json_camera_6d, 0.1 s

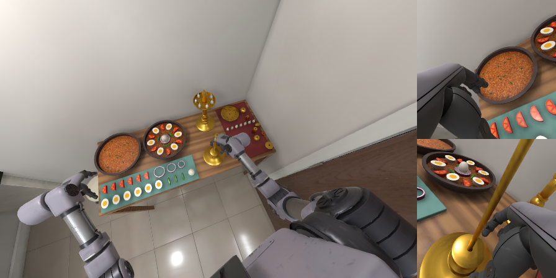R 53 61 896, -16 57 81, -69 -65 32, 41, tips 15 7 124, 24 82 125, 5 45 64, -12 42 57, -28 40 51. L -538 215 651, 7 46 89, 47 77 -43, 96, tips 15 12 123, 26 -105 124, 5 -106 125, -16 -106 122, -40 -102 103. Base. Camera 1744, 0 -43 -90
{"right": {"position": [0.053, 0.061, 0.896], "rotation": [-0.704, 0.506, -0.498, -0.691, -0.648, 0.319], "gripper": 0.041, "thumb": [0.015, 0.007, 0.124], "index": [0.024, 0.082, 0.125], "middle": [0.005, 0.045, 0.064], "ring": [-0.012, 0.042, 0.057], "little": [-0.028, 0.040, 0.051]}, "left": {"position": [-0.538, 0.215, 0.651], "rotation": [0.881, -0.444, 0.166, 0.469, 0.769, -0.434], "gripper": 0.096, "thumb": [0.015, 0.012, 0.123], "index": [0.026, -0.105, 0.124], "middle": [0.005, -0.106, 0.125], "ring": [-0.016, -0.106, 0.122], "little": [-0.040, -0.102, 0.103]}, "base": [0.000, 0.000, 0.000]}

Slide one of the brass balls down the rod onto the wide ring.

{"right": {"position": [0.085, 0.041, 0.896], "rotation": [-0.768, 0.429, -0.475, -0.612, -0.710, 0.349], "gripper": 0.046, "thumb": [0.015, 0.005, 0.124], "index": [0.024, 0.088, 0.125], "middle": [0.005, 0.045, 0.070], "ring": [-0.012, 0.039, 0.064], "little": [-0.028, 0.039, 0.055]}, "left": {"position": [-0.538, 0.215, 0.652], "rotation": [0.881, -0.444, 0.166, 0.469, 0.769, -0.434], "gripper": 0.096, "thumb": [0.015, 0.012, 0.123], "index": [0.026, -0.105, 0.124], "middle": [0.005, -0.106, 0.125], "ring": [-0.016, -0.106, 0.122], "little": [-0.040, -0.102, 0.103]}, "base": [0.000, 0.000, 0.000]}
